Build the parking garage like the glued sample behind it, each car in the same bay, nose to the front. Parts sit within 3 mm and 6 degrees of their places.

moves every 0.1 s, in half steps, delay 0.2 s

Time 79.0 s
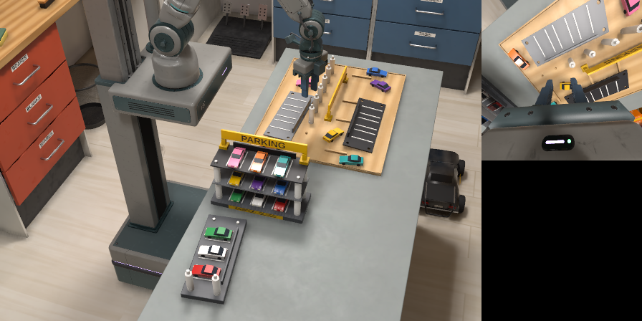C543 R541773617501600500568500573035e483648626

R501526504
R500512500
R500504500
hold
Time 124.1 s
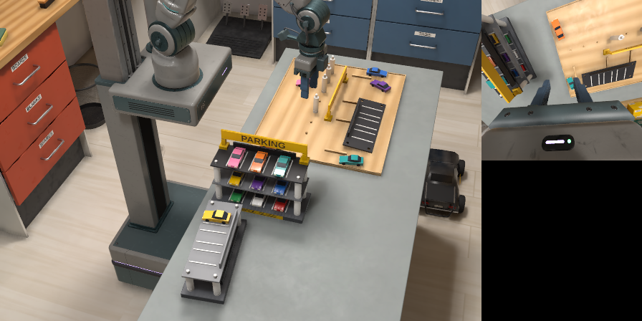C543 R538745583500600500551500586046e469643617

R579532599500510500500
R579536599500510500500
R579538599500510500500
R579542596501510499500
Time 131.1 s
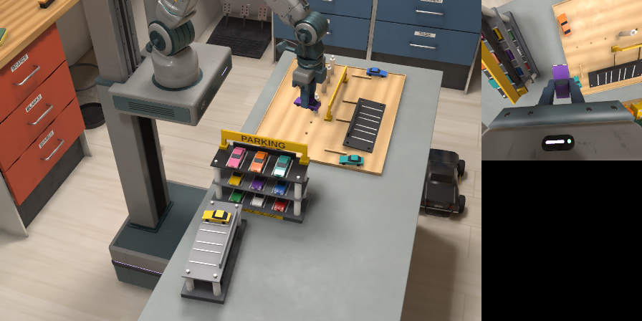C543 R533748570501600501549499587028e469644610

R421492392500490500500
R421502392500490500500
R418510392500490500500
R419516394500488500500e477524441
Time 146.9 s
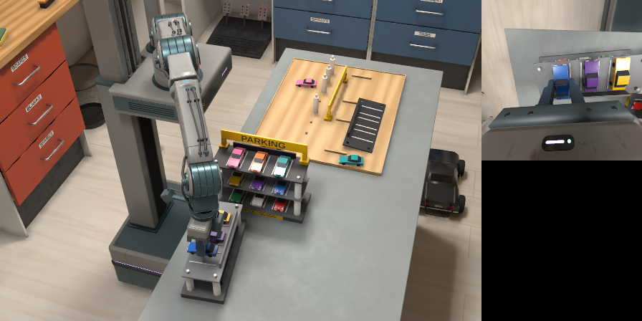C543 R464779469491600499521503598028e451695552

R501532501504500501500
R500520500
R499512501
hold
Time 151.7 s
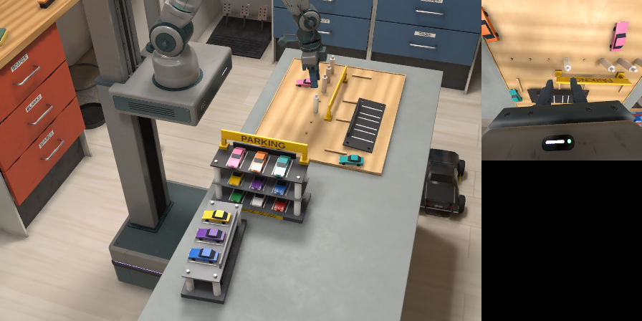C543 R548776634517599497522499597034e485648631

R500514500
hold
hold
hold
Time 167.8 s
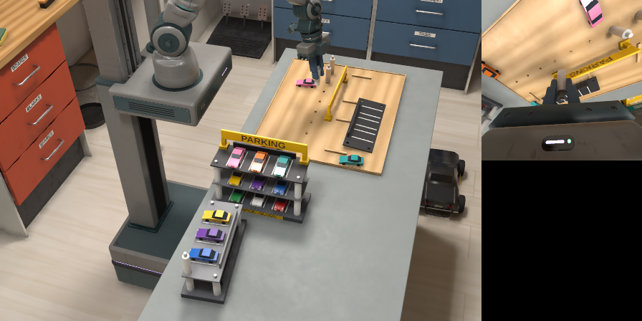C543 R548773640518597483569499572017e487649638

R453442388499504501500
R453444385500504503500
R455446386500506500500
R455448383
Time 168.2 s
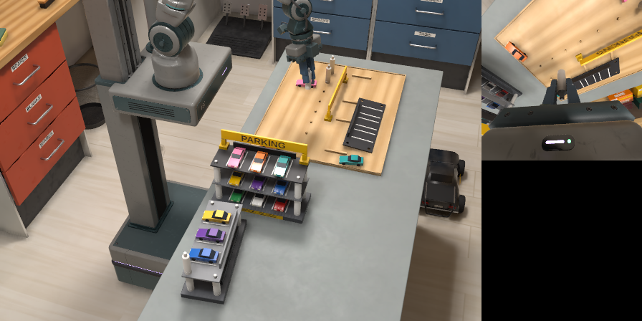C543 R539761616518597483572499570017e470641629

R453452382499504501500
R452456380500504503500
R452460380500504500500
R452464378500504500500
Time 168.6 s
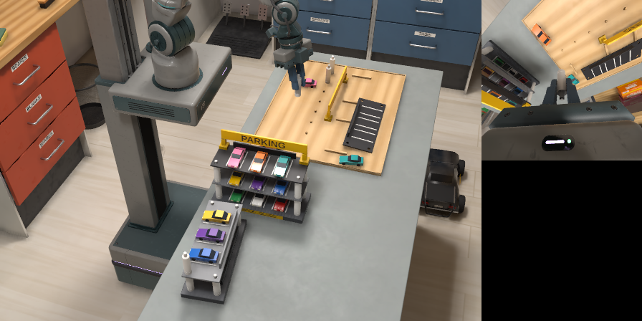C543 R529750592517597482574499567017e457637626

R452468378499504501500
R452476378499504501500
R450480376500504500500
R450484373499506499500
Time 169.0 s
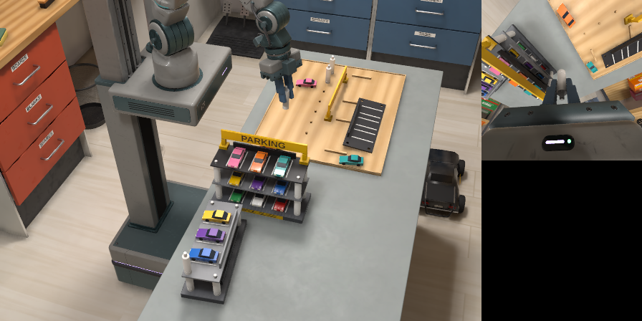C543 R519743567516597482576499565017e451636622

R450490373
R450496373499504501500e498520434
R449502375499504501500
R449506372500506500500
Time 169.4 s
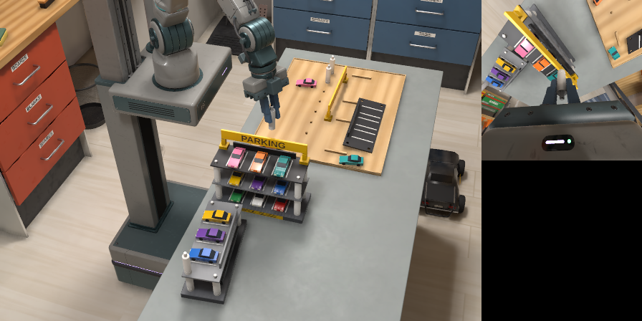C543 R508740541516597481578499563017e451639613

R452512375499506499500
R452516375
R450520376499504499500
R450522376500504500500
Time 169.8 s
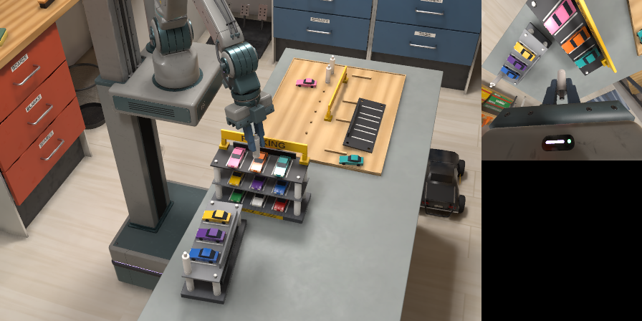C543 R497742515515597481580499560017e451645597

R450528376499506501500
R452532378
R453534379497504500500
R453536379499504499500
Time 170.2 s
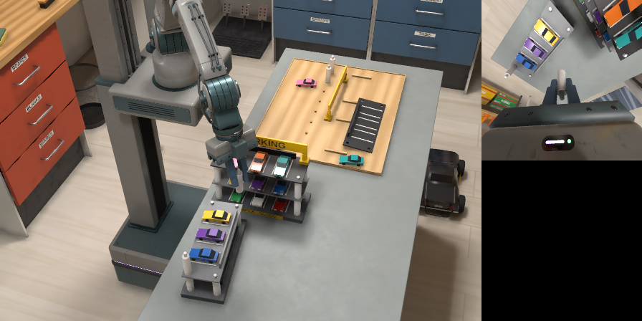C543 R487747489514597481582499558017e450656579

R455544386499506499500
R459554396
R468564416
R476568435499502501500
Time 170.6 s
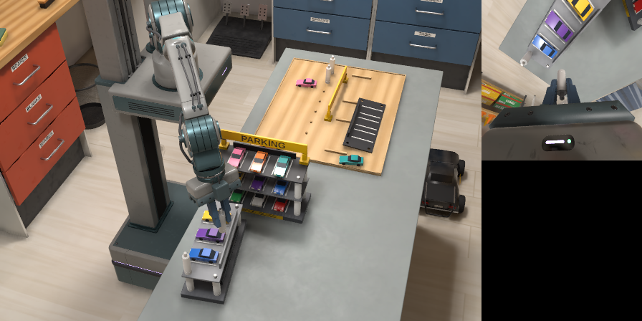C543 R477755465514597480584499555017e448675562

R488562463
R497550486
R501528499
R500514503
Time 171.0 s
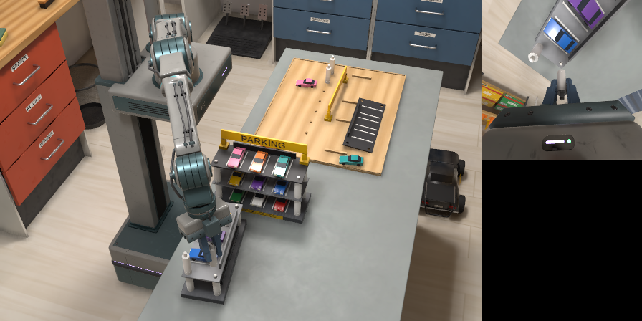C543 R472768453513597480584500554017e447696551

hold
R500500500
hold
hold
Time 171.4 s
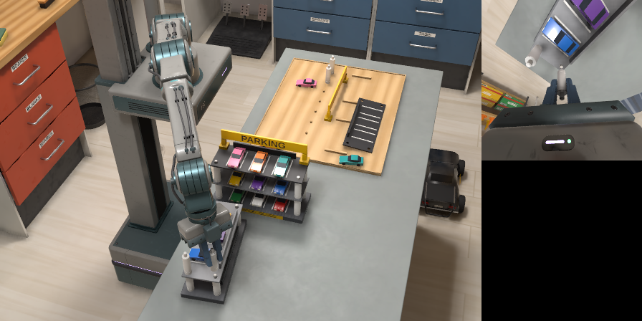C543 R472771453513597479584500554017e447697550

hold
R501506501
R501514501499500499500
R500522500
R500524500
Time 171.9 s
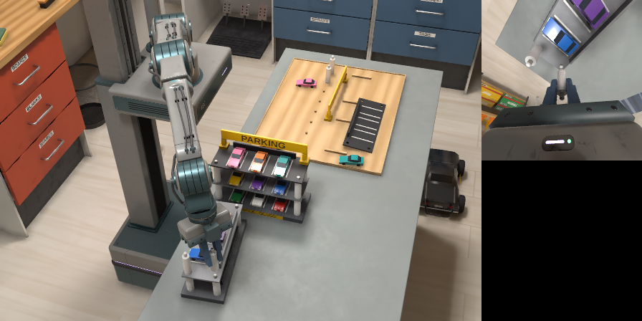C543 R472772453513597479584500554017e448697550

R500522500
R500518500
R500512500
R500510500
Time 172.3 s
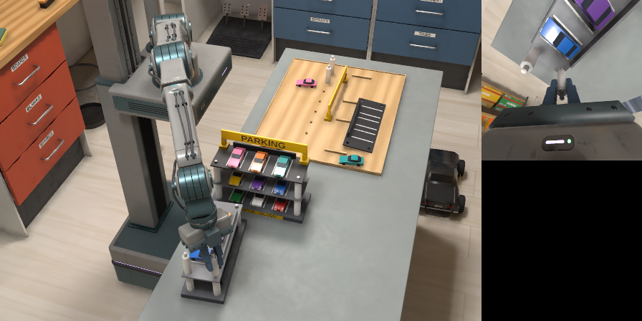C543 R472776453514597479584500554017e447699550

R500510500
R500510500
hold
hold
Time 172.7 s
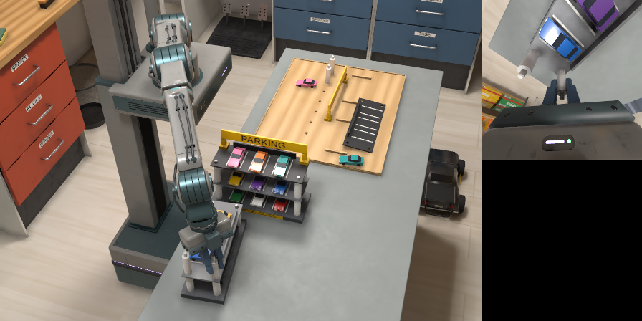C543 R472779453514597479584500554017e447700549

R500504500500500500515
R500504500500500500513
hold
hold
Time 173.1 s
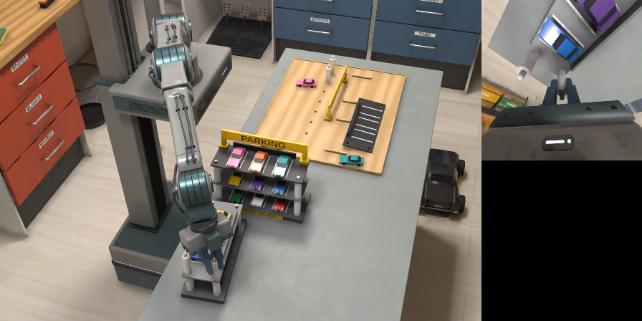C543 R472779453514597478584500554022e447700549

hold
hold
hold
hold
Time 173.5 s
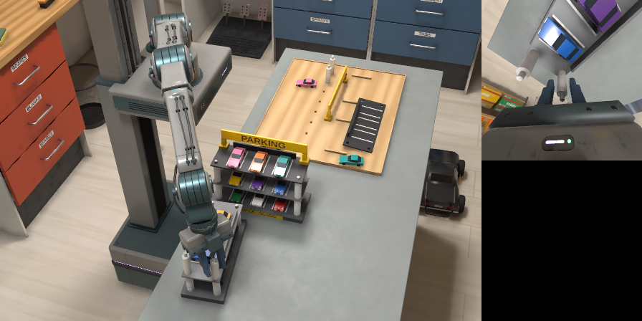C543 R472780453514597478584500554030e447700549

hold
R500482500
R500460503
R501436504
R504424513
R513420535503500500500
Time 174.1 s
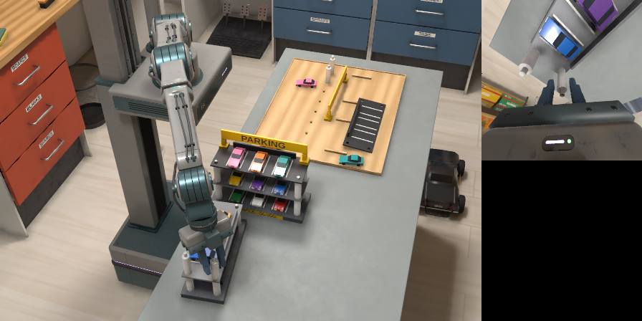C543 R472776453514597478584500554030e447698550

R522422561504498501505
R531432583e501396557
R537444594503496503500
R541458607504496501500
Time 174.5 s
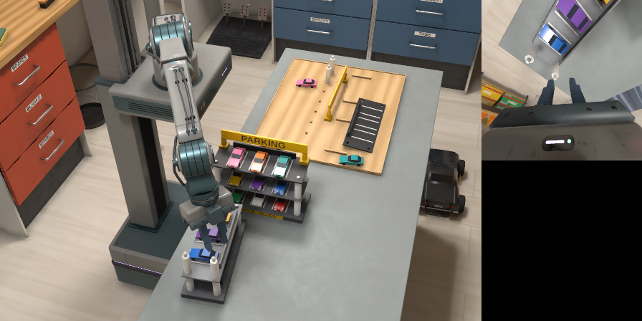C543 R475760460514597480584499554034e448685556

R545464614504496501500
R546470620504496501500
R547474621504496504503
R547480621506496503500
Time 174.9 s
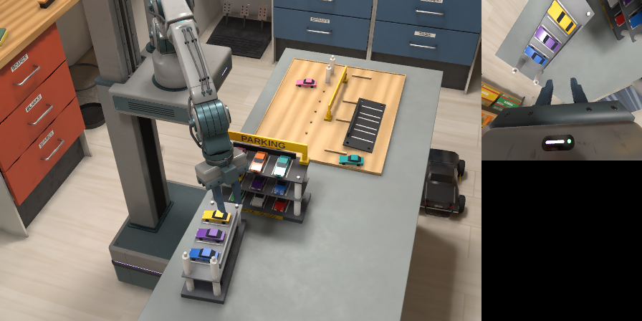C543 R483751481513597482583499556035e449664571

R548484622506496503500
R548486622504496501496
R548488622503496503500
R548492622506496503500
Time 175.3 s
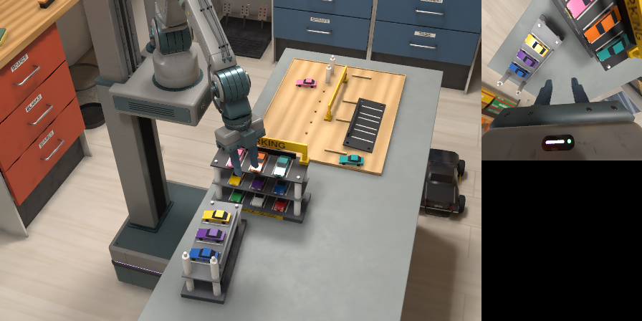C543 R493746506512598485581499559038e452651587

R548496622506496503500
R547500621504496501500
R548502622503496503500
R548504622504496504500
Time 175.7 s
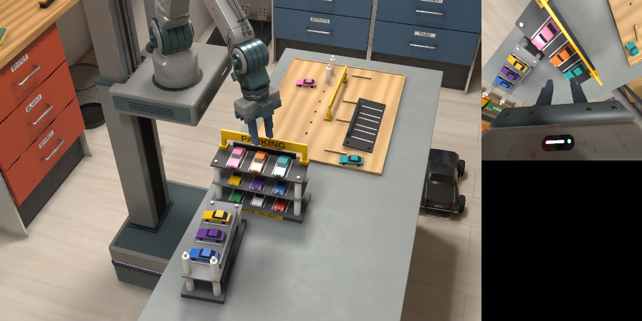C543 R504744532511599487579499561034e454643602

R548506622506496503500
R547508621504496501500
R547510621503496503500
R547514621503496503500
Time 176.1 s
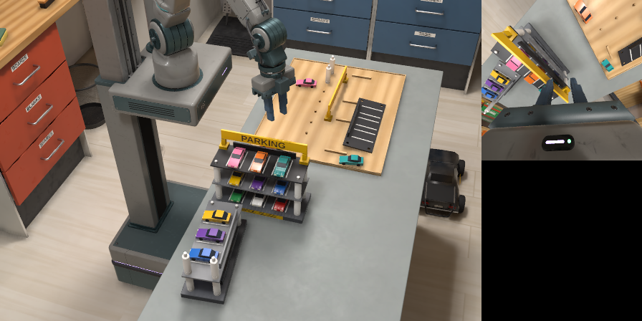C543 R514745557509599490578499563034e455639614

R548516622504496501500e510498521
R547518621504496501500
R546518620504496504500
R550520621504494504500
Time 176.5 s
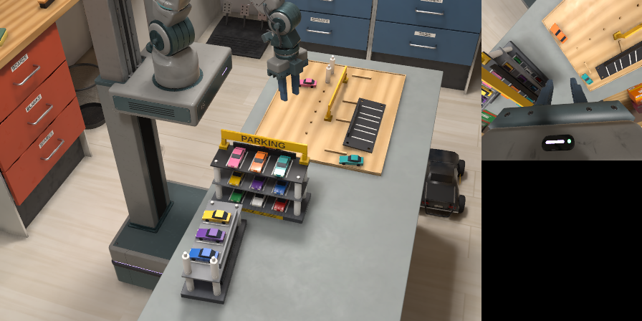C543 R524748583508599492576499565034e457638621

R550522621
R548524620504496501500
R546524620504496501500
R547524618504496501500
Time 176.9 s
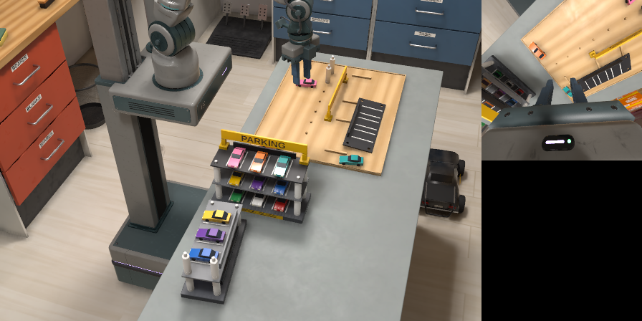C543 R534752608506600494574500567034e463639624

R548526620503496503500
R547526621503496503500
R548528620503496503500
R547528618504496501500
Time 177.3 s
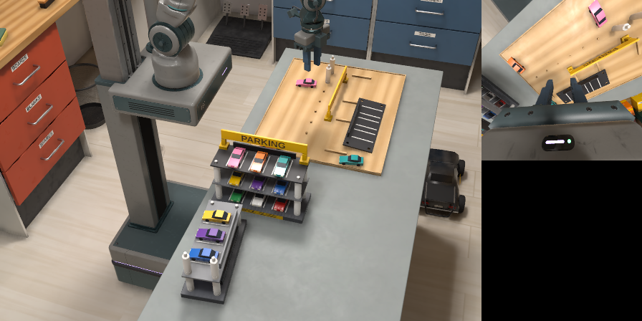C543 R544757632504600497572499569034e474643628

R547530618504496501500e566540533
R544536615503496500500e566544536
R541546610501496501500
R537562594501496501500
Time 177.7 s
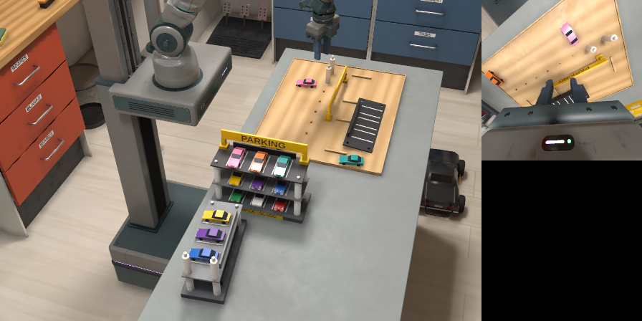C543 R554763657502600499570499571034e488650635

R531576575504496501500
R519568544503498500500
R506550517
R500526503
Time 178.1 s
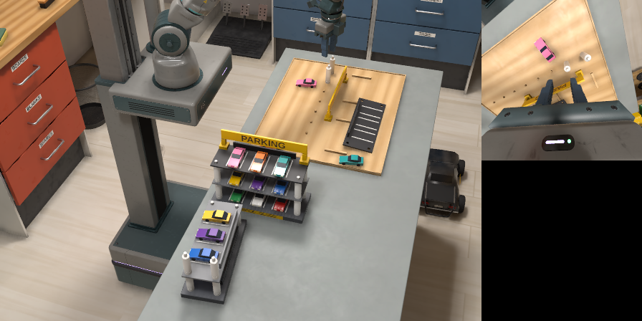C543 R562776677500600501568499573034e502661643

R499514499
R501504499
hold
hold
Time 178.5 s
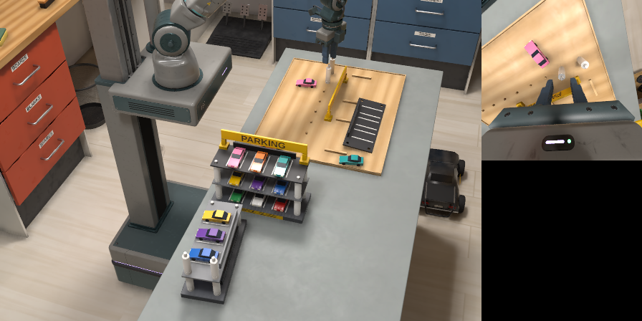C543 R563783680500600501568499573034e506666646

hold
hold
R500520500
R500542500
R500560497500498500500
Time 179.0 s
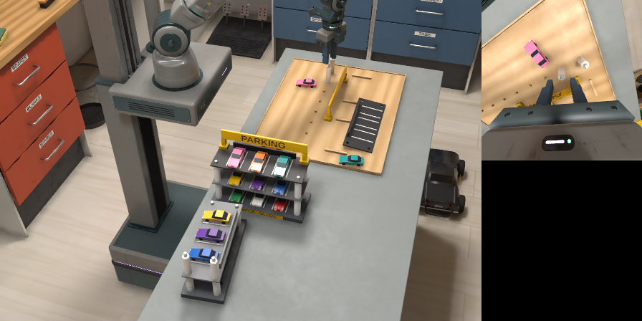C543 R563783680501600501568499573034e506666646

R501562499
R499550499
R500530500
R500516500
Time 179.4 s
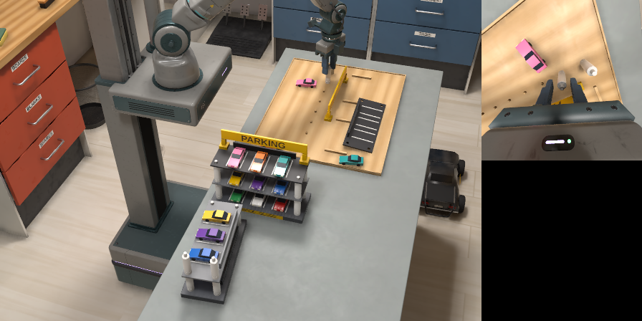C543 R563795679501600501567499574034e511671647

R500508500
hold
hold
R499500499500500500466
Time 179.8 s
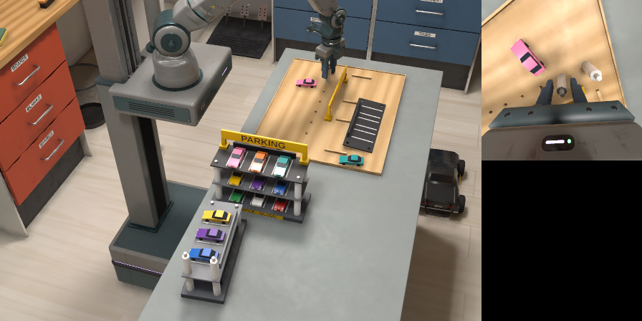C543 R563798679501600501567499574034e512674648

hold
hold
hold
hold
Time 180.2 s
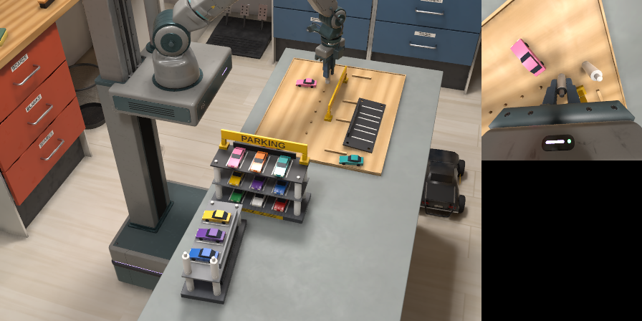C543 R563799679501600501567499574017e512674648

hold
R499482499
R496462493
R481446468500498500500
R465442435
R451444410500496500500e447438437
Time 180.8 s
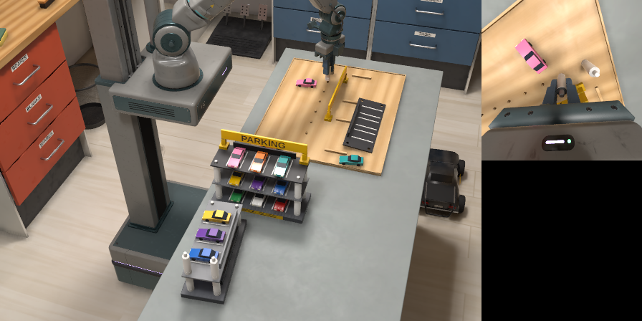C543 R562794678501600501567499574017e511672648

R441452398e442442430
R436458391499496501500
R438460389500494503500
R438458389500494503500
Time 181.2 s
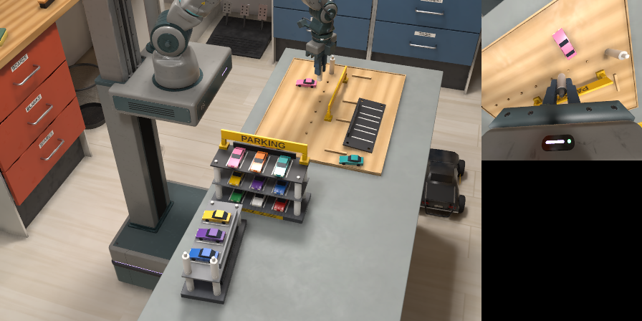C543 R552783660501600501566498575017e500659636

R438454392499496501500
R439452393499496501500
R438448395500494500500
R441446395
